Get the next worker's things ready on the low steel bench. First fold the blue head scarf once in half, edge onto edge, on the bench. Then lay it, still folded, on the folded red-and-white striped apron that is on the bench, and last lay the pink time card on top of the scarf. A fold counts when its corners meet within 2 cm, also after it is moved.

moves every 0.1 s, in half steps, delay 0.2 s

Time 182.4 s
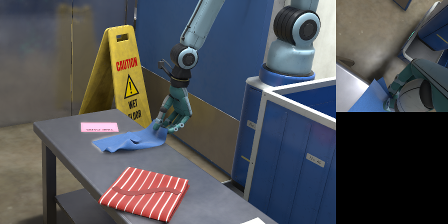C522 R505655595447575462561566545000t519547649i525565650m505561650r485557644l467560630e569496619

R435378453514500480500i499495498
R425374446515500479500
R420374443515500479500t500508498
R419374442515500479500
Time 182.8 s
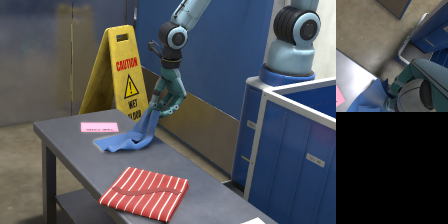C522 R499637590453582467566558548000t518548649i526564650m504560650r485557644l467560630e571489618

R417374441514500480500
R417374441514500480500
R417376441511500483500
R417382441509500487500
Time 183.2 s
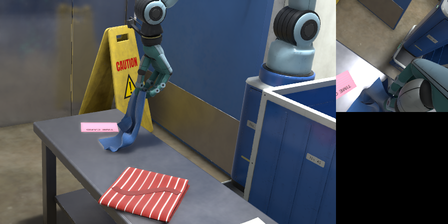C522 R487618581463589474572546552000t518548649i525564650m504560650r485557644l467560630e566485614

R419400442507500490500e450528466
R420420443506500495500e457560471
R424444445505500496500e462598471
R425464446e460626473
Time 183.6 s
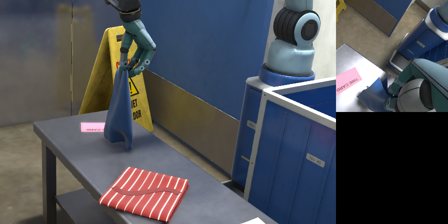C522 R473597571471593479576536555000t518548649i525564650m504560650r485557644l467560630e556488607

R425480446e457644471
R429490449e453648470
R432494451e448644467
R448498462e458612473
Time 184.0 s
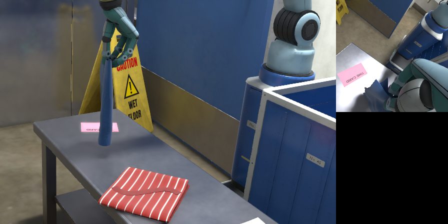C522 R461591563473594481576533555000t518548649i525564650m504560650r485557644l467560630e549509602

R468500476
hold
hold
hold
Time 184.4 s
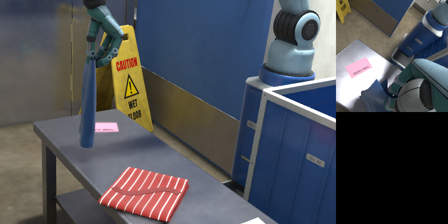C522 R453591557473594481576533555000t518548649i525564650m504560650r485557644l467560630e544522599

R500500500
hold
R502500501
R513516509499496502500e515482510
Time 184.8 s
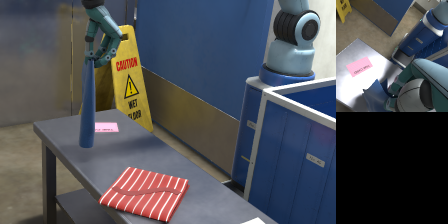C522 R453591557472594481576534555000t518548649i525564650m504560650r485557644l467560630e544523599

R530534520496490502500e532458520
R548556533495484504500e553442532
R559570541493478507500e566448538
R568580546493478507500
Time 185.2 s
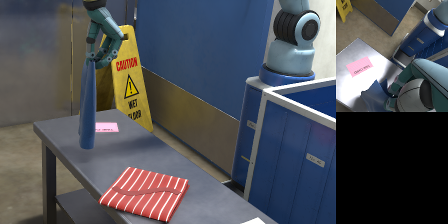C522 R454593558472594480575535556000t518548649i525564650m504560650r485557644l467560630e545521600

R571582549492480509500
R573582550492484509500
R574580551493490510500e572474544
R574580551490496510500e564460541
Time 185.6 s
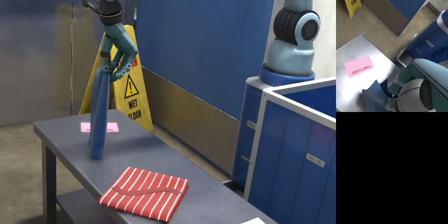C522 R465606565471591472566541563000t518548649i525564650m504560650r485557644l467560630e559513608

R576580552490502510500e557450537
R575578554489506512500e550446534
R576578555489508512500e543448532
R576580552489510512500e537452528
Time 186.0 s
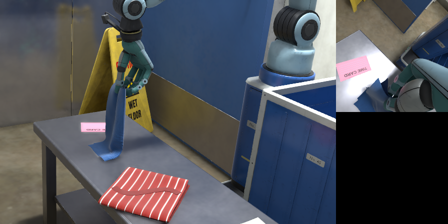C522 R476619573466588466562548563000t518548649i525564650m504560650r485557644l467560630e569506615

R576580552488510511500e532464524
R573582550489510512500e524472521
R571582549490510510500e519482518
R569584547490510510500e508486513
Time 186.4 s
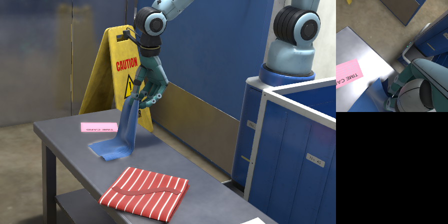C522 R488631581458583463561556556000t518548649i525564650m504560650r485557644l467560630e574500619

R564580544490508510500e503492509
R558574540492508509500e495496507
R551564535494508508500e491498503
R545558530495508507500e490504500
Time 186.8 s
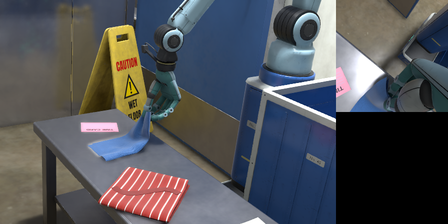C522 R497643588452578461560562550000t518548649i525564650m504560650r485557644l467560630e575499620

R541554528495508507500
R535548524497508505500
R526540518497506505500e488510499
R518534512e482508495
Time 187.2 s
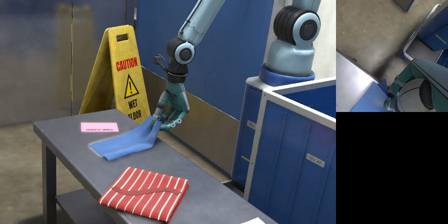C522 R504654593446575460559567545000t518548649i525564650m504560650r485557644l467560630e574500621

R512530508e474506492
R507522505
hold
hold
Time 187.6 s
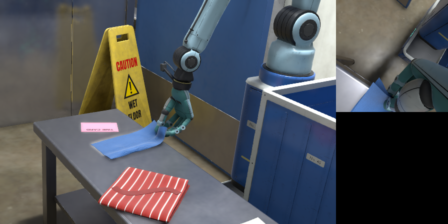C522 R507659595444573461559568543000t518548649i525564650m504560650r485557644l467560630e572501620

hold
hold
R501500498
R497498493
R493494488
